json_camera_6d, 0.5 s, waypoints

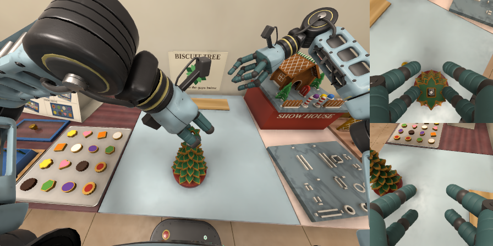R 177 -149 418, -79 48 38, -12 -73 67, 36, tips 19 -26 131, 19 26 131, -19 26 131, -19 -26 131. L 28 8 288, 51 35 79, 48 64 -60, 26, tips 19 21 131, 19 -21 131, -19 -22 131, -19 22 131. Base. Head 3 47. Camera 460, 0 -68 -73
{"right": {"position": [0.177, -0.149, 0.418], "rotation": [-0.597, -0.487, -0.637, -0.120, -0.732, 0.671], "gripper": 0.036, "thumb": [0.019, -0.026, 0.131], "index": [0.019, 0.026, 0.131], "middle": [-0.019, 0.026, 0.131], "ring": [-0.019, -0.026, 0.131]}, "left": {"position": [0.028, 0.008, 0.288], "rotation": [0.716, -0.680, -0.157, 0.481, 0.643, -0.596], "gripper": 0.026, "thumb": [0.019, 0.021, 0.131], "index": [0.019, -0.021, 0.131], "middle": [-0.019, -0.022, 0.131], "ring": [-0.019, 0.022, 0.131]}, "base": [0.000, 0.000, 0.000], "head": [0.053, 0.820]}

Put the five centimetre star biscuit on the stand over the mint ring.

{"right": {"position": [0.120, -0.074, 0.445], "rotation": [-0.585, -0.437, -0.683, -0.234, -0.716, 0.658], "gripper": 0.040, "thumb": [0.019, -0.028, 0.131], "index": [0.019, 0.028, 0.131], "middle": [-0.019, 0.028, 0.131], "ring": [-0.019, -0.028, 0.131]}, "left": {"position": [0.026, 0.023, 0.303], "rotation": [0.714, -0.680, -0.165, 0.473, 0.643, -0.602], "gripper": 0.026, "thumb": [0.019, 0.022, 0.132], "index": [0.019, -0.021, 0.131], "middle": [-0.019, -0.014, 0.129], "ring": [-0.019, 0.014, 0.129]}, "base": [0.000, 0.000, 0.000], "head": [0.055, 0.820]}
